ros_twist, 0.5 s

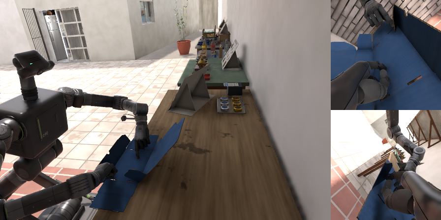R 479 -142 14, 26 42 -87, -21 90 37, 0, tips 32 77 95, 28 112 121, 6 40 64, -10 37 58, -22 37 55. L 548 91 7, 18 -8 -98, -10 99 -9, 0, tips 33 -78 94, 29 -110 122, 5 -40 64, -10 -38 59, -22 -38 54. Base. Camera 910 -784 664, -22 88 -42, 97 21 -8

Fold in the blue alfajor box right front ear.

right_twist: {linear: {x: 0.024, y: -0.032, z: 0.079}, angular: {x: 0.00, y: 0.02, z: 0.02}}
right_gripper: {position: 0.000}
right_thumb: {thumb_x: 0.000, thumb_y: 0.000, thumb_z: 0.000}
right_index: {index_x: 0.004, index_y: -0.001, index_z: -0.001}
right_middle: {middle_x: 0.000, middle_y: 0.000, middle_z: 0.000}
right_ring: {ring_x: 0.000, ring_y: 0.000, ring_z: 0.000}
right_little: {little_x: 0.000, little_y: 0.000, little_z: 0.000}
left_twist: {linear: {x: 0.000, y: 0.000, z: 0.000}, angular: {x: 0.00, y: 0.00, z: 0.00}}
left_gripper: {position: 0.000}
left_thumb: {thumb_x: 0.000, thumb_y: 0.000, thumb_z: 0.000}
left_index: {index_x: 0.000, index_y: -0.002, index_z: -0.001}
left_middle: {middle_x: 0.000, middle_y: 0.000, middle_z: 0.000}
left_ring: {ring_x: 0.000, ring_y: 0.000, ring_z: 0.000}
left_little: {little_x: 0.000, little_y: 0.000, little_z: 0.000}
cmd_vel: {linear: {x: 0.000, y: 0.000}, angular: {z: 0.000}}
